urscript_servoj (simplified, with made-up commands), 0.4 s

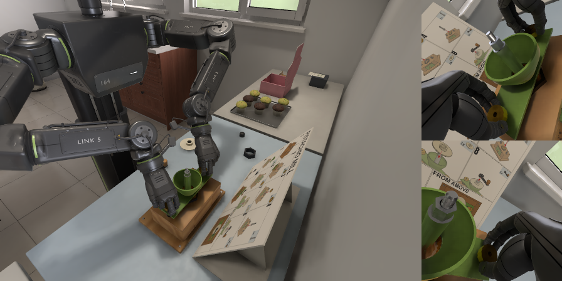R joints 75 49 -97 113 37 -78 95, 518 -199 122, -1 2 -100, 93 -36 -2, 19, tips 10 23 104, 20 54 105, 5 56 105, -9 36 47, -18 35 43. L joints 96 15 -122 98 50 -41 76, 518 -42 122, -1 0 -100, -84 54 1, 20, tips 14 -21 104, 19 -53 105, 5 -54 104, -9 -36 47, -18 -35 43. Torso joints 769. Base. Camera 771 -409 591, -42 67 -62, 83 56 4
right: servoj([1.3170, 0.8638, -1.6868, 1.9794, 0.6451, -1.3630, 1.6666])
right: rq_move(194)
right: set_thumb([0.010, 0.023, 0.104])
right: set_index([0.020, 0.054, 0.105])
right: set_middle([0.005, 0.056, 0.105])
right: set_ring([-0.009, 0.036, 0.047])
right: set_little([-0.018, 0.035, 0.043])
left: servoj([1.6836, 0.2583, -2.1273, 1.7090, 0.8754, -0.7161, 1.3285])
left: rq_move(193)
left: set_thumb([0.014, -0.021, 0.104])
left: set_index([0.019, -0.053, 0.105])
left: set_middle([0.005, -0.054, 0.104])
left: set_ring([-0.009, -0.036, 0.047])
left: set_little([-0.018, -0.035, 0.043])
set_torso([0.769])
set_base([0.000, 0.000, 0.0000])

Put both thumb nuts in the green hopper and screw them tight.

right: servoj([1.6176, 0.6926, -2.0645, 1.9137, 0.8345, -1.4209, 2.1239])
right: rq_move(240)
right: set_thumb([0.016, 0.041, 0.099])
right: set_index([0.018, 0.044, 0.102])
right: set_middle([0.005, 0.047, 0.102])
right: set_ring([-0.009, 0.035, 0.047])
right: set_little([-0.018, 0.034, 0.043])
left: servoj([1.7606, 0.2399, -2.2596, 1.6481, 1.0960, -0.3822, 0.9269])
left: rq_move(239)
left: set_thumb([0.013, -0.041, 0.098])
left: set_index([0.018, -0.043, 0.102])
left: set_middle([0.005, -0.047, 0.102])
left: set_ring([-0.009, -0.035, 0.047])
set_torso([0.771])
set_base([0.000, 0.000, 0.0004])
